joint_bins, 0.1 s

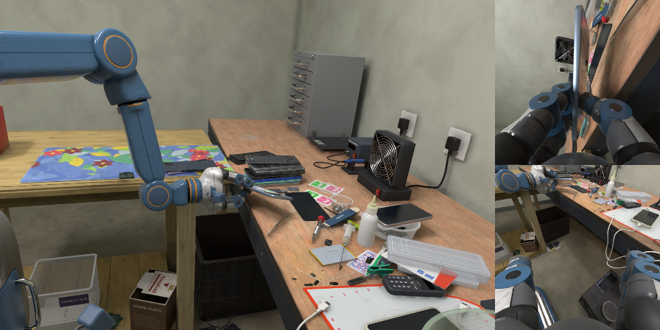R joints 79 72 45 140 -28 -16 -2, 367 -99 68, 57 70 -42, 78 -62 3, 115, tips 0 -72 116, 15 70 117, -15 70 117. L joints 42 68 5 99 -30 -78 -3, 580 396 54, 98 19 -3, 1 -24 -97, 0, tips 0 12 115, 15 -10 120, -15 -10 121. Torso joints 124. Camera 392 -388 417, 23 91 -35, 97 -22 7

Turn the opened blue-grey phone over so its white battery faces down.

128 128 128 128 128 128 128 255 128 128 128 128 128 128 128 128 128 131 124 137 133 124 135 150 0 128 128 129 128 128 128 128 128 128 128
